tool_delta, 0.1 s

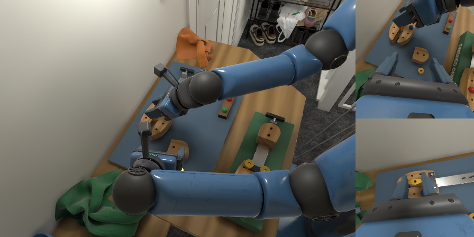R -107 579 447, -65 70 30, 42 0 91, 35. L -71 562 294, 12 71 69, 99 0 -17, 84. Base. Camera 672, -5 82 57, 100 6 0

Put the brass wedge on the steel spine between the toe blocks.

R496500504499500501490 L500500500 B500500500
